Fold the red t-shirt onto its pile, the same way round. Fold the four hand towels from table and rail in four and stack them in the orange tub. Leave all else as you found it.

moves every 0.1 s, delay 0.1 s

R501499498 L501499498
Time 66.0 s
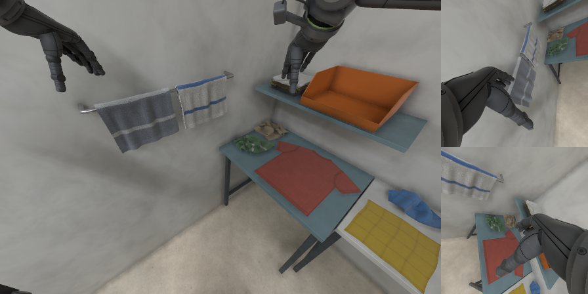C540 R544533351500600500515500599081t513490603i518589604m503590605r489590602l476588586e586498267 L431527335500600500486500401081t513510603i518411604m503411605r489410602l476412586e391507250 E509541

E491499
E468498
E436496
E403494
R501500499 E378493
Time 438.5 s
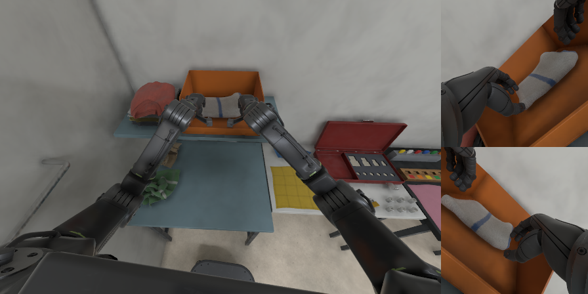C550 R522597376496587549493451587028t512519605i518560606m503560605r489560602l477561592e576599285 L483597377508587549486550414028t512481604i517441605m503440605r489440602l477438592e433610288 E507550

R504464480513501501500 L495464480513499498500
R505464479513501501500 L494464480513499498500e490501494
R506465479513501501500 L493465480513499498500
R506470481512501501500e511500495 L493470482512499498500
R506477485510501501500 L494476485509500498500
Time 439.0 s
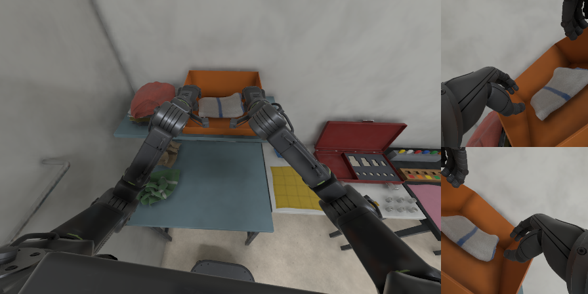C550 R524583369496577564494436576028t512519605i518560606m503560605r489560602l477561592e580600282 L481583370509576564489565424028t512481604i517441605m503440605r489440602l477438592e430611285 E507550

R504485490 L496485490506500499500
R503492495503500500500
hold
hold
L500499499
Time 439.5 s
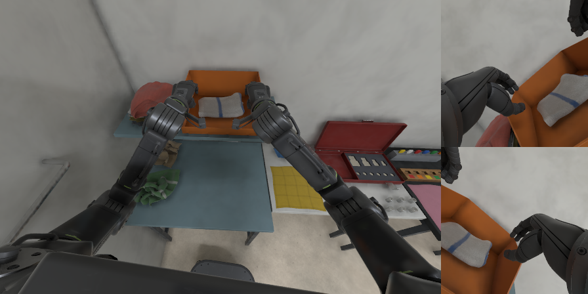C550 R525578366496572569495431572028t512519605i518560606m503560605r489560602l477561592e582600281 L480578368510572569490570429028t512481604i517441605m503440605r489440602l477438592e428611284 E507550

hold
R501500497 L501499497t500501500i500499500m500499500r500499500l500499500
R506502490 L502502490500498500500
R513505482501501500500t500499500m500501500r500501500l500501500 L503505480501497500500t500503500i500497500m500497500r500497500l500497500
R522509470502502500500 L505511467502494500500r500497500l500497500
R529513462502502500500i500501500r500501500l500502500 L507517457502492500500t500503500i500497500
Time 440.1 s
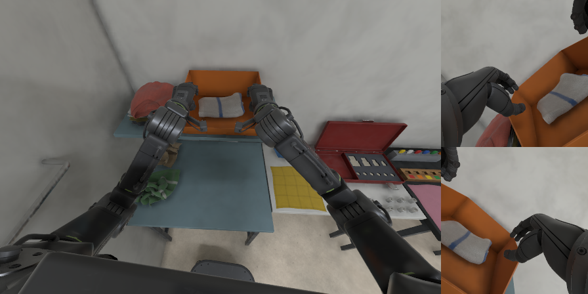C550 R527579363496572570495430572028t512519605i518560606m503560605r489560602l477562592e584601279 L480579364508572569491570429032t512483604i518439605m503438605r489438602l477436592e429612282 E507550

R532515461503502500500m500501500r500501500l500501500 L508523456502491500500t500504500i500497500m500497500r500496500l500497500
R531517466502502500500t501498500i500502500m500501500r500501500l500501500 L507527461502491500500t500503500r500498500e522526455
R528519474l500501500 L506533471500492500500t500504500i500496500m500496500r500496500l500496500e521523455
R525521482m500501500r500501500 L504539480499493500500t500502500i500498500m500498500r500498500l500498500
R523522487m500501500r500501500l500501500 L503546486497495500500t501504500i500496500m500496500r500496500l500496500
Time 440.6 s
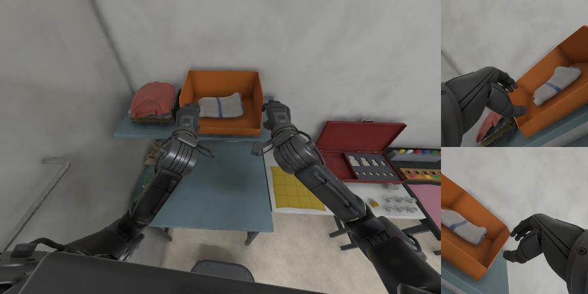C550 R540587350497570572497428570032t513517605i518562606m503561605r489562602l477564592e597606262 L482591350500570571500571430042t512488604i518434605m503434605r489433602l477432592e436623265 E507550

R521523489t500499500i500501500m500501500r500502500l500501500 L502551488497496500500t501502500i500498500m500498500r500498500l500498500
R518523491499500500500m500501500r500501500l500501500e517498476 L502555490496496500500t500504500i500496500m500496500r500496500l500497500
R515520492 L501555491496496500500t500503500m500497500l500497500
R510514495 L501541494
hold
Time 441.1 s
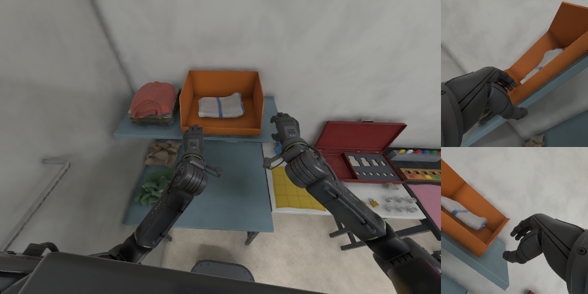C550 R547595347497570571497429570034t513516605i518563606m503563605r489563602l477565592e603605253 L483611347496573568504568427050t513492604i518430605m503429605r489429602l477427592e437626251 E507550

hold
L499503499
hold
hold
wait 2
L499499499
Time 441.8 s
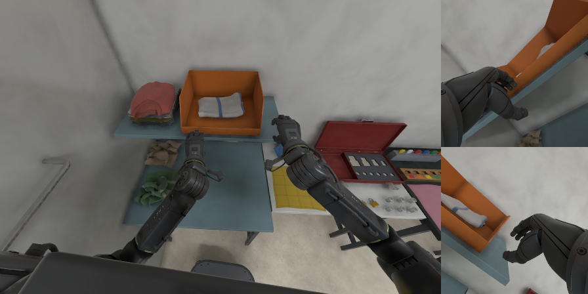C550 R548596347497570571498429570034t513516605i518563606m503563605r489563602l477565592e604605252 L483614346496574567504568426050t513492604i518429605m503429605r489429602l477426592e437627249 E507550

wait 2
R500503498t500499500l500501500 L498516500499499499500t500502500i500498500m500498500r500498500l500499500e496499496
R502507498499501500500 L498533500498498499500l500498500e497500491
R503510498 L497547500497498499500t500503500i500497500m500498500r500497500
R504510498 L496552499496498500500m500498500l500499500
R504510497 L494553500495497500500t500502500i500498500m500498500r500498500l500498499
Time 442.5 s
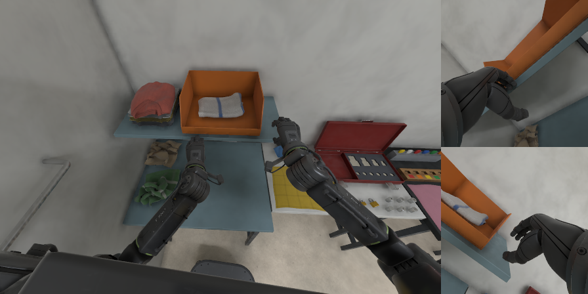C550 R549599347498571570498429571035t513515605i518563606m503563605r489563602l477565592e604606250 L483626347495576565506566425055t513495605i518427605m503427605r489426602l477425592e436627246 E507550

R503509497 L493553500495497499500t500502500i500498500m500498500r500498500l500497499
R502507498 L491553501495497499500t500502500i500498500m500498500
R502506498 L490552501495497499500t500502500i500498500m500498500r501498500l500498499e502501496
R501504499 L490545501496497500500t500502500e501500499
L492536501497498500500
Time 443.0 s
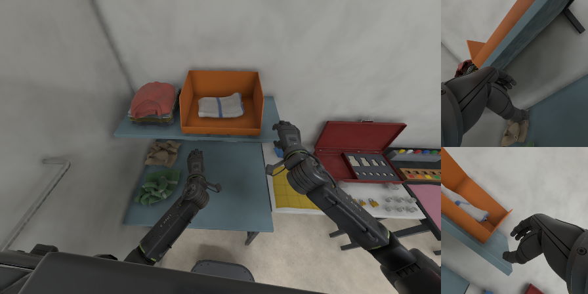C550 R550602346498571570498430571035t513515605i518563606m503563605r489563602l477565592e604606248 L479647347493580560510560421061t513497605i518424605m503424605r490424602l477424591e437627243 E507550

L494522500
hold
L499504499
hold
hold
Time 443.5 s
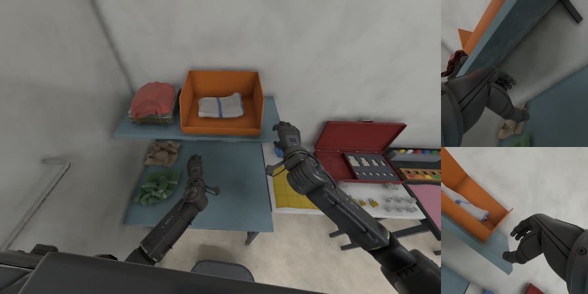C550 R550602346498571570498430571035t513515605i518563606m503563605r489563602l477565592e604607248 L478653348492581559511559420061t513498605i518424605m503424605r490423602l477425592e437627243 E507550

hold
R499508498499499500500 L495506503499498500500
R499517496498499500500i500501500m500501500r500501500 L491514508498497499500
R498531494496499500500 L484525514496495499500e501500515
R497541493495499500500 L478533518495494499500e495498524
R497548492494498499500 L473536520494493499500e494497526
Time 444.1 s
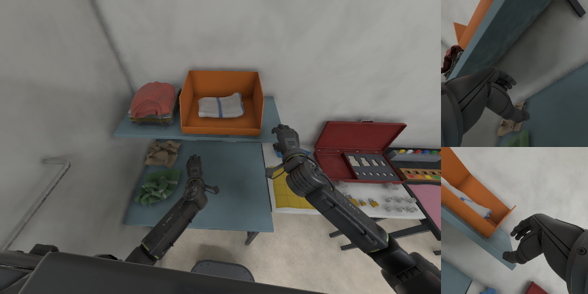C550 R550608346497573568498432573036t513515605i518563606m503564605r489564602l477565592e604608245 L475658351491582556514557419061t513498605i518424605m503424605r490423602l477425592e438627247 E507550

R496551491493498499500t500499500l500501500 L469535519494492499500e497497523
R496552490493498499500 L467533516493491498500e499497519
R496549490493499500500 L468529512493492498500
R497536492495499500500 L477519507495494499500
R498520495 L487510503
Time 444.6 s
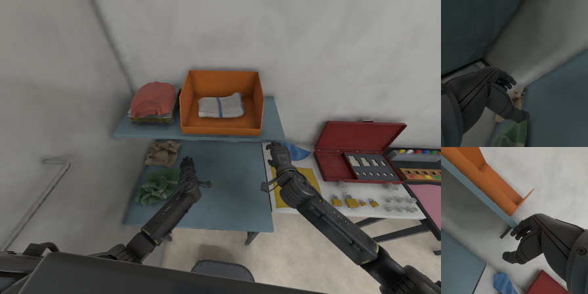C550 R549627342496578562495438578036t513515605i518564606m503564605r489564602l477566592e602611240 L464671357487587548523550417061t513498605i518424605m503424605r490423602l477425592e437626253 E507550

hold
hold
L499500499
hold
R500502498m500501500r500501500 L497501499
R499516496497499500500e501500500 L488506500498497499500
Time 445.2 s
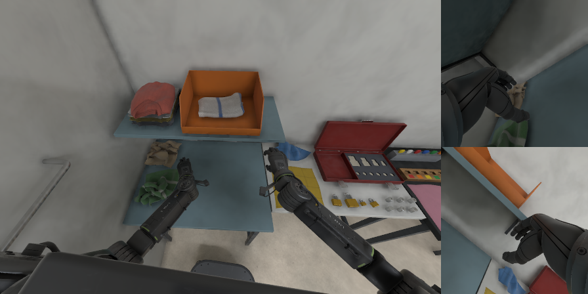C550 R548632341496580560495440580036t513515605i518564606m503564605r489564602l477566592e601612239 L461674358486588546525548416061t513498605i518424605m503424605r490423602l477425592e437626255 E507550

R498532493494498499500t500499500i500501500e499501499 L477513501495495498500
R496545489491497499500 L467517501493493497500
R495552487489497499500m500501500r500501500l500501500 L461519500491491496500
R495553486488497499500 L458517499490490495500
R495552487488496499500i500501500 L456514497489490495500
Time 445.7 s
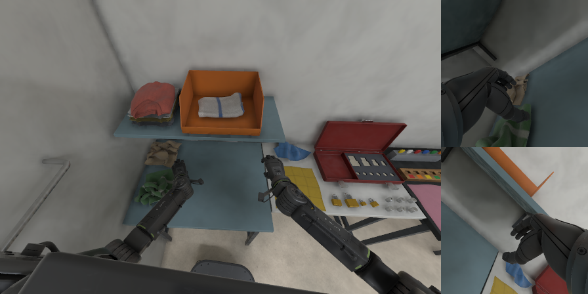C550 R547647338495585552492448585038t512514605i518564606m503565606r489565602l476567592e599613237 L451680358486592538534540415061t513498605i518424605m503424605r490423602l477425592e434625256 E507550

R494549490488496498500 L454510496489491495500
R494544493489496498500 L455506495490492496500
R495530496492497499500 L467502496493494497500
hold
L493499499498498499500
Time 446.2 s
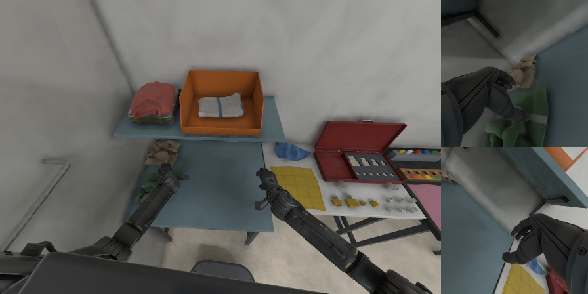C550 R546663335495592540487460591039t512514605i518565606m503565606r489566602l476567592e597615239 L436684356488596524545527415061t513498605i518424605m503424605r490423602l477425592e429623257 E507550

L498499499
hold
hold
R497510500496497499500e502496512 L484499495496498498500
R494520501492495498500 L469499491492496497500
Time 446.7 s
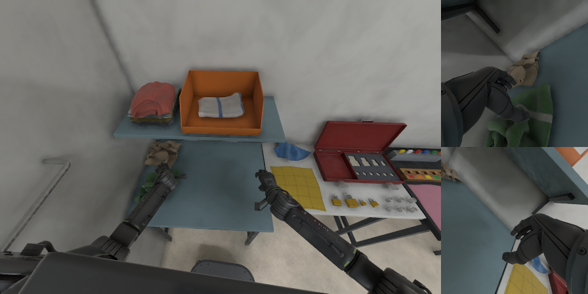C550 R545665335494592538487462591039t512514605i518565606m503565606r489566602l476567592e597615239 L434684356488597522546525415061t513498605i518424605m503424605r490423602l477425592e428623258 E507550

R493524501490495498500 L462499489491496496500e474490500
R494520501491496499500 L466499490492496496500e476491500
R496512500494497499500 L477499492
L488499495
hold
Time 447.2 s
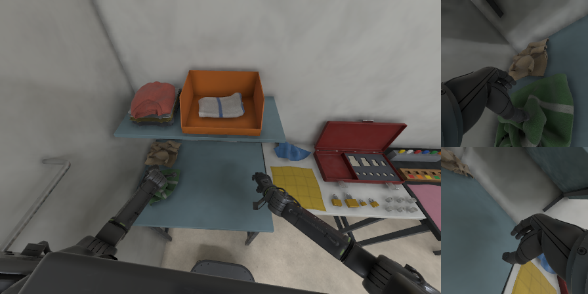C550 R543673335494596528481471594039t512514605i518565606m503565606r489566602l476567592e597613246 L422684353492599513551515416061t513498605i518424605m503424605r490423602l477425592e420620257 E507550

hold
hold
hold
L499507499498500498500
L498515499495500497500
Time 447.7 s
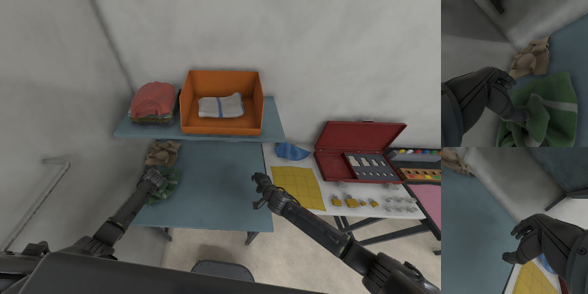C550 R543673335495596527480473594039t512514605i518565606m503565606r489566602l476567592e597613247 L421684352492599512552514416061t513498605i518424605m503424605r490423602l477425592e419620257 E507550

L498521499493500495500
L498522499493500495500
L499516499
L499508499497500498500
L500503498
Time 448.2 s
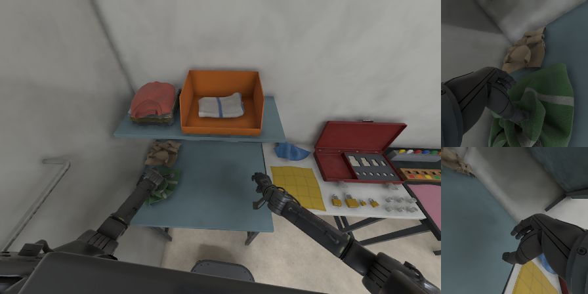C550 R543673335495596527480473594039t512514605i518565606m503565606r489566602l476567592e597613247 L421691352498600504552504415061t513498605i518424605m503424605r490423602l477425592e421619261 E507550

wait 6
L501499500
hold
hold
hold
L500500499
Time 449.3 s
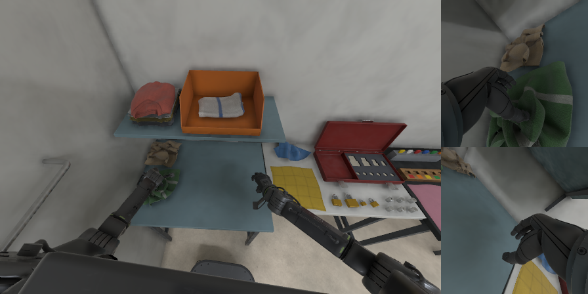C550 R543673335495596527480473594039t512514605i518565606m503565606r489566602l476567592e597613247 L421692352498600503552503415061t513498605i518424605m503424605r490423602l477425592e421619262 E507550

L500502499
L500504499
L500506499
L500507499
L500507499
L500507499
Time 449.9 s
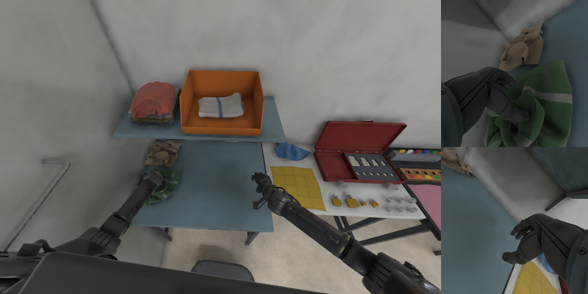C550 R543673335495596527480473594039t512514605i518565606m503565606r489566602l476567592e597613247 L421694352498600503552503415061t513498605i518424605m503424605r490423602l477425592e422620262 E507550

L500507499
L500507499
L500507498
L500506499
L500507499
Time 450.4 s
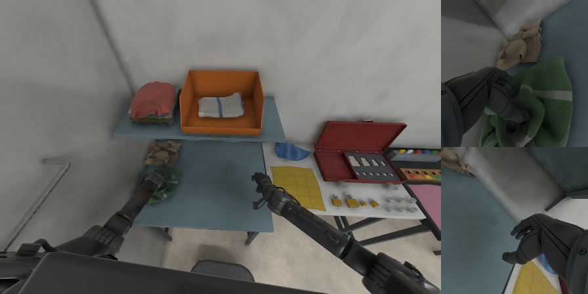C550 R543673335495596527480473594039t512514605i518565606m503565606r489566602l476567592e597613247 L421697352498600503552503415061t513498605i518424605m503424605r490423602l477425592e424620264 E507550

L501507499
L501507499
L500507499
L500507499
L500507499
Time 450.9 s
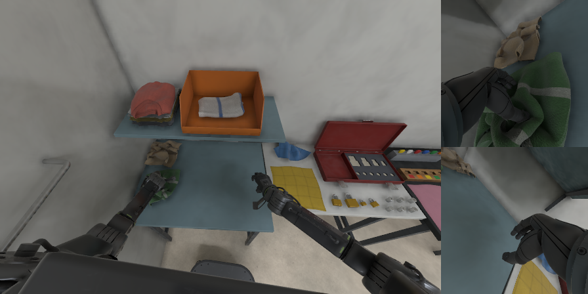C550 R543673335495596527480473594039t512514605i518565606m503565606r489566602l476567592e597613247 L421700352498600503552503415061t512498605i518424605m503424605r490423602l477425592e426620265 E507550

L500507499
L500507498
L500508498
L500499499
hold
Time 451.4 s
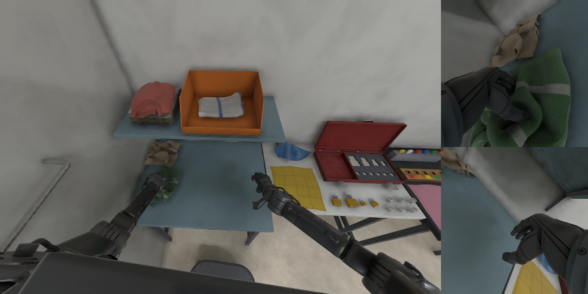C550 R543673335495596527480473594039t512514605i518565606m503565606r489566602l476567592e597613247 L421702352498600503553503415061t512498604i518424605m503424605r490423602l477425592e427620266 E507550

hold
hold
hold
hold
hold
L505500498t500501500
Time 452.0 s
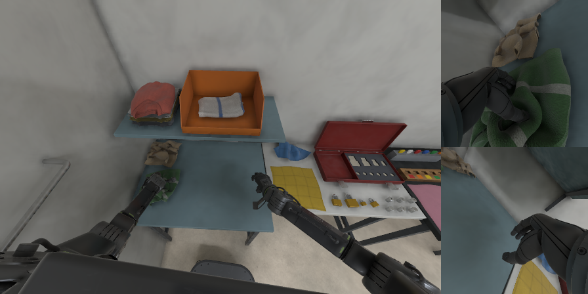C550 R543673335495596527480473594039t512514605i518565606m503565606r489566602l476567592e597613247 L421702352498600503552503415061t513497605i518424605m503424605r490423602l477425592e427620266 E507550

L512500497
L522500496
L531501495t501501500
L537501494
L540501493
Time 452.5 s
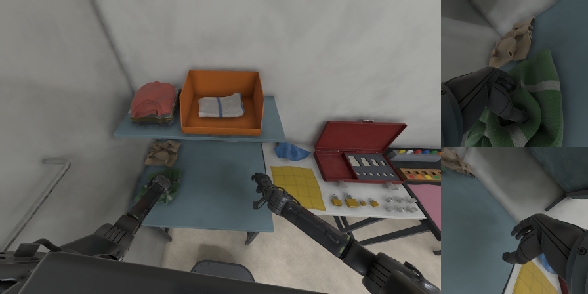C550 R543673335495596527480473594039t512514605i518565606m503565606r489566602l476567592e597613247 L429702351498600503552503415062t512498605i518424605m503424605r490423602l477425592e431622264 E507550

L541501492
L541501492t502501500
L542501491
L542501491
L541501491
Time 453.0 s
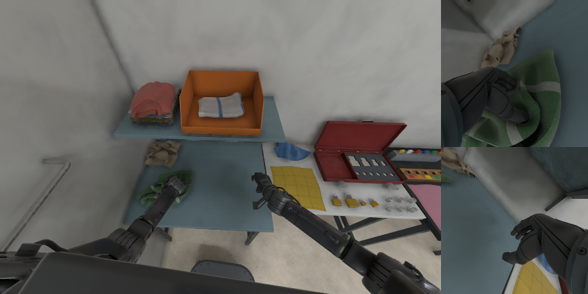C550 R543673335495596527480473594039t512514605i518565606m503565606r489566602l476567592e597613247 L445702348498600503552503415062t512498604i518424605m503424605r490423602l477425592e439624262 E507550

L541501490t503501500
L541502490
L541502489
L541501489
L541501489t503502500
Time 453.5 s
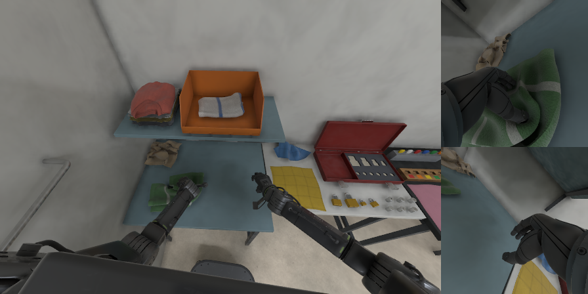C550 R543673335495596527480473594039t512514605i518565606m503565606r489566602l476567592e596613247 L460702345498600502552503415061t512497604i518424605m503424605r490423602l477425592e446626261 E507550

L541502488
L541502488t504502500
L541501487
L541501487
L541502487
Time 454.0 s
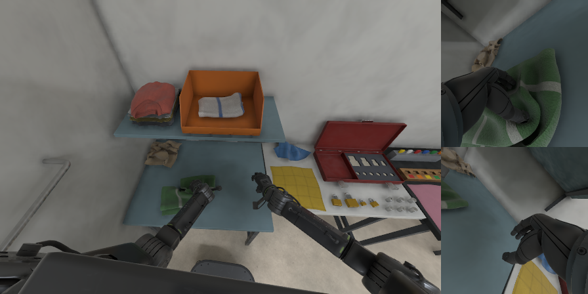C550 R543673335495596527480473594039t512514605i518565606m503565606r489566602l476567592e596613247 L478702340498600502552503415061t513497604i518424605m503424605r490423602l477424591e457626259 E507550

L540502487t503502500
L535502488
L528501489
L519501492
Lt503503500
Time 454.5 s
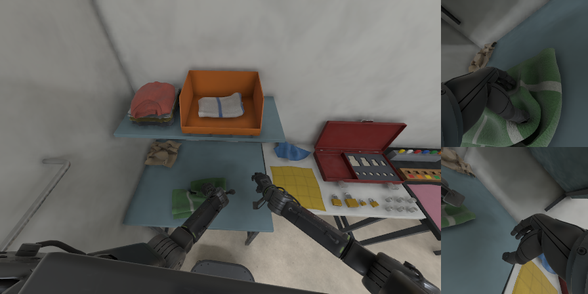C550 R543673335495596527480473594039t512514605i518565606m503565606r489566602l476567592e596613247 L490702336498600502552503415061t513497604i518424605m503424605r490423602l477424591e465625259 E507550

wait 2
Lt501502500
hold
Lt500499500i500501500m500501500r500501500l500499500
R498500500499500500500 L498494499e494501499
R496501501498500500500i500499500m500499500r500499500l500499500 L498485499501502500500t499498500i500503500m500502500l500501500e486504496
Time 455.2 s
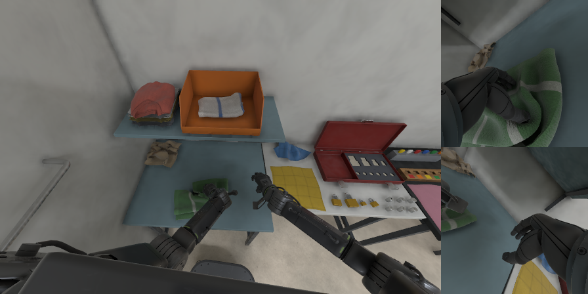C550 R543673335494596527480473594039t512514605i518565606m503565606r489566602l476567592e596613247 L492702336498600502552503415061t514498604i518424605m503424605r490424602l477424591e465625259 E507550

R491503504497500499500 L496472499501505501500t499497500m500501500r500505500l500504500e475505494
R486505506496500499500t500501500 L495463499501508501500t500489500i500506500m500503500r500507500l500505500e469506492
R481507509494500499500 L493464499500510500500t500482499i500509500m500505500l500504500e468505493
R477508512493500498500 L490470500500512500500t500498500i500503500m500504500r500502500l500501500
R472510516492500498500 L483478505500514500500t500499500i500503500r500504500l500503500
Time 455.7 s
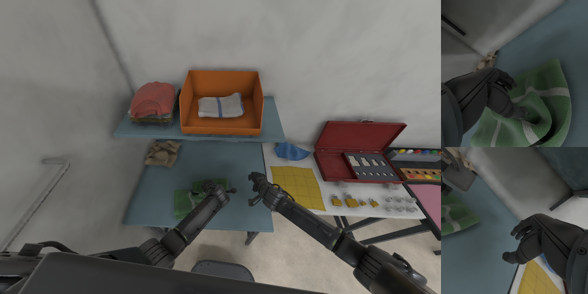C550 R538676338496598520480479596037t513514605i518564606m503565606r489565602l476566592e592614253 L490690336498600504544504410042t513485604i518433605m503429605r490431602l477429592e454627256 E507550

R467511520493500498500 L477484511500515500500t499506500i500498500m500502500r499500500l500499500e464499505
R472508516494499499500 L479489510500512500500e469497507
R482504510 L486494507t500502500r500498500
R492501503 Lt500501500r500499500
hold
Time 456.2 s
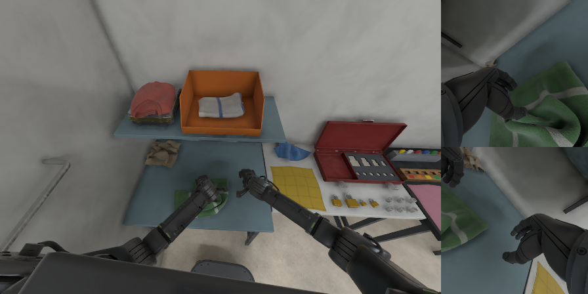C550 R529679343497599513479487597037t513515605i518564606m503565606r489565602l476566592e584615260 L484686339499600504531504405047t512490604i518431605m503431605r489431602l477428592e446626256 E507550

hold
L500499499
hold
hold
hold
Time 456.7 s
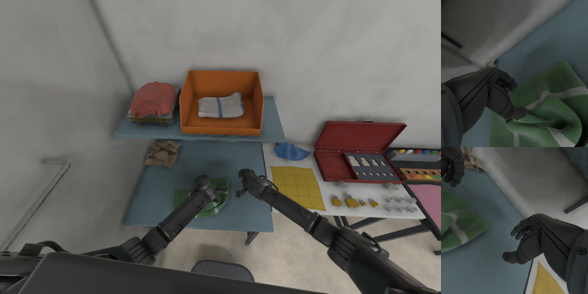C550 R529679343497599513479487597037t513515605i518564606m503565606r489565602l476566592e583615261 L483686339499600504530504405047t512490604i518431605m503431605r489431602l477428592e444626257 E507550

R500500500 L499499499
hold
hold
L499500499
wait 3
R487505506498500499500m500499500r500499500 L489496507500506500500t500498500i500501500r500502500l500502500e483497509
R474510513495500498500 L479494514499511500500t500492500i500504500m500502500r500503500l500504500e471493514
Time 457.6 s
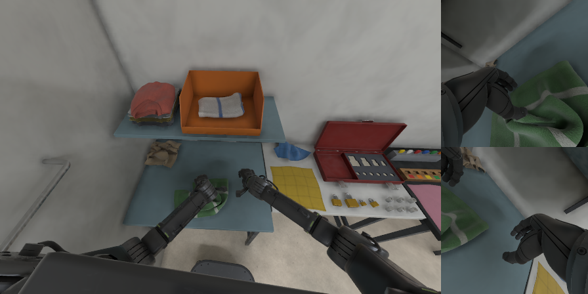C550 R529679343497599513479487597037t513515605i518564606m503565606r489565602l476566592e583615261 L483686339499600504530504405047t512490604i518431605m503431605r489431602l477428592e444626257 E507550

R464515518494499498500 L471495518499515499500t500499500i500501500m500501500
R461517520493499498500 L469500518498515499500t500494500i500503500m500502500r500503500l500503500
R462520519494499498500 L470508517498514499500t500499500m500502500
R465522517494499499500 L473514515498512500500t500498500m500501500r500502500l500502500
R471520513495499499500 L477518512498510500500t501492499i500505500m500503500
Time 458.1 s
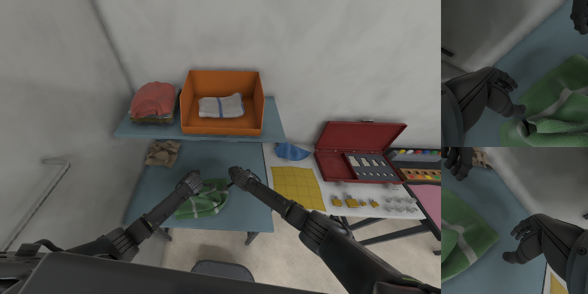C550 R516686350499600504478496597037t513515605i518564606m503564605r489564602l476566592e568614271 L473686345500600502512502401039t513485604i518434605m503433605r489434602l477433592e433623262 E507550

R477516509496499499500e456486521 L483516510499508500500t500499500i500501500m500501500r500501500
R486510505 L489512505t500493499i500504500m500503500
L494506502500503500500t499504500i500499500
L498502500
hold
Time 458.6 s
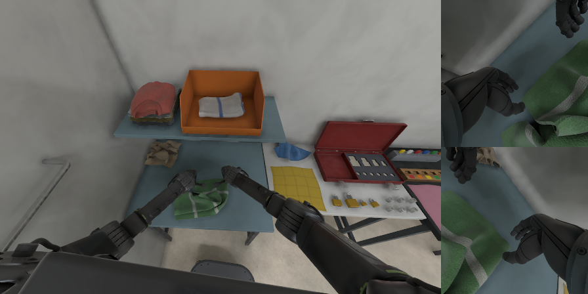C550 R508692354501600500477500597037t513515605i518564606m503564605r489564602l476566592e552610278 L467692349500600500503500400034t512482604i518437605m503436605r489436602l477434592e429621265 E507550

hold
L501499499
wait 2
R501499498 L502499499
L503499498
hold
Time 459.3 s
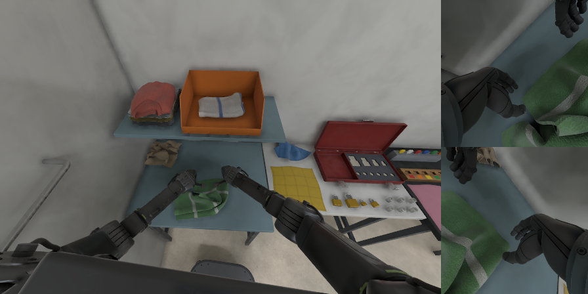C550 R508692354501600500477500597037t513515605i518564606m503564605r489564602l476566592e552610278 L467692349500600500502500400036t512485604i518436605m503436605r489436602l477434592e429621266 E507550

hold
hold
L500499499
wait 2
R501501498 L500501499
R501507498e500508501 L501508499e500508503
R501515498e500516501 L501516499e500516503
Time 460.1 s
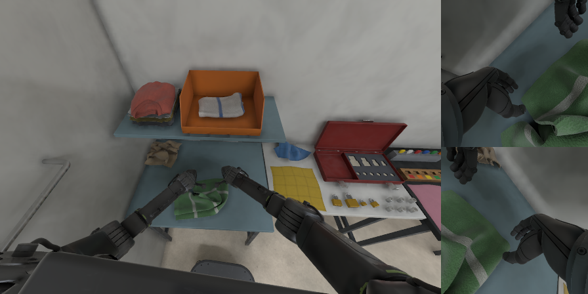C550 R508692353501600500477500597037t513515605i518564606m503564605r489564602l476566592e552610278 L467692349500600500502500400036t512485604i518436605m503436605r489436602l477434592e429621266 E507550

R501521499e501522501 L501521499e499522502
R501519500e500521501 L500519499e500521501
R501512499e500514501
R500505499 L500505499
hold
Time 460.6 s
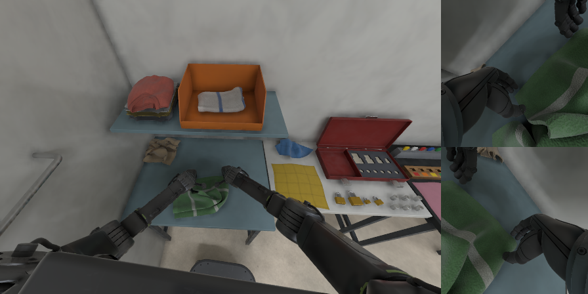C550 R509691353501600500477500597037t513515605i518564606m503564605r489564602l476566592e553610278 L467691349500600500502500400036t512485604i518436605m503436605r489436602l477434592e429621266 E507550

hold
hold
hold
R501505496 L501505498
R501509494500499501500 L501509496499499499500
L501508496
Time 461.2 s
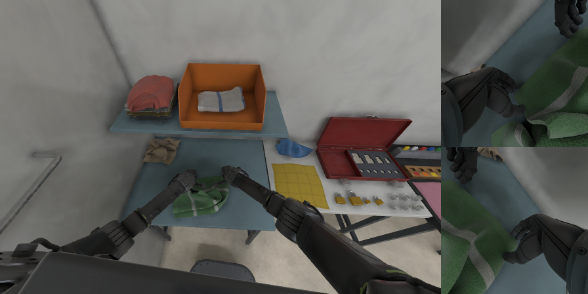C550 R508692353500600500477500597037t513515605i518564606m503564605r489564602l476566592e552610278 L468692349500600500503500400036t512485604i518436605m503436605r489436602l477434592e430621266 E507550

R501505496
L500501498500500500500
L500500499
hold
hold
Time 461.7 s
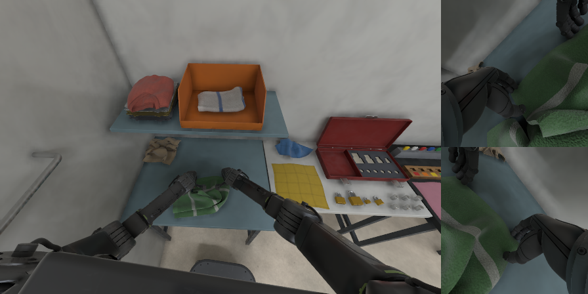C550 R509694352500600500476500597036t512516605i518564606m503564605r489564602l476566592e551610278 L468694348501600499503499400036t512485604i518436605m503436605r489436602l477434592e430621266 E507550

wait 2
L501501499
R500501499t500498500 L501502499
L501503499
L500503499
R501501498 L500503499
L500503499
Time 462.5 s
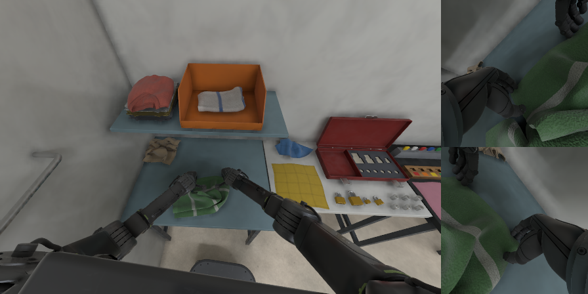C550 R508694353500600500476500597036t512515604i518564606m503564605r489564602l476566592e551610278 L468695348501600500503500400036t512485604i518436605m503437605r489436602l477434592e431621266 E507550

Rt501498500
R501501499 Lt501500500
R501502499 Lt501500501
Rt501501500i500497500m500498500r500498500l501497500 Lt501499500i500502500m500501500r500502500l500502500
Rt501506499i500495499m500498499r500493500l501493500 Lt501494500i500503500r500506500l500506500
Rt501513498i499492498m500496499 Lt501487497i500507499m500503499
Rt502519496i499490498m500495499l500495500 Lt502481496i500509498m500505499
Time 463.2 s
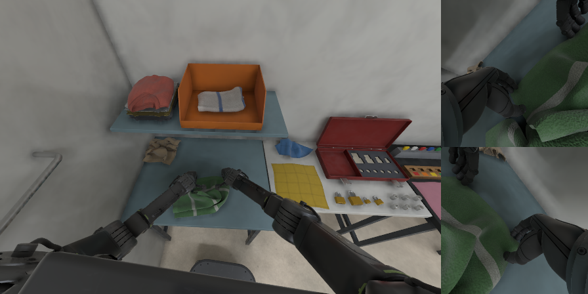C550 R508695353500600500476500597032t512517604i518561605m503562605r489560602l477562592e550610278 L467695349501600500503500400034t512483604i518437605m503437605r489439602l477438592e431621267 E507550

Rr500497500 Lt501484496i500509498m500505499r500503500l500503500
R500501500t501512497i500493499m500495499r500497500l500497500 Lt501489498i500507499m500505500r500503500l500503500
R500501499t500504500r500496500l500496500 Lt500498500i500503500r500504500l500504500
Rt500499501i500497500m500498500r500496500l500496500 L501501498t500503502i500501501r500504500l500504500
R501502499t500497501i500499500l500496500 L501502498t499505502i500500501m500501501r500504500l500504500
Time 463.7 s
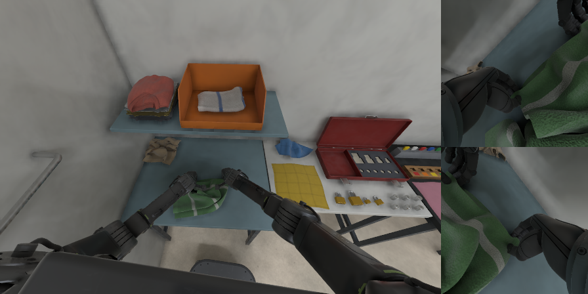C550 R508695353500600500476500597011t513532602i517554604m503556604r489554602l477556592e550610278 L467695348501600500503500400008t514466601i518447603m503444604r489444602l477443592e431621266 E507550

R501502499t500496502m500499501r500497500l500497500 Lt499506502i500499501r500503500l500503500
Rt500495502 Lt499506502r500503500l500503500
Rt500495502i500500501
Rl500499500
Rt499494502i500501501m500501500r500501500l500501500 Lt500505501i500498501m500500501r500499500l500498500
Rt499492502i500502500m500502500r500504500l500505500 Lt500507501i500496501m500498501r500495500l500494500
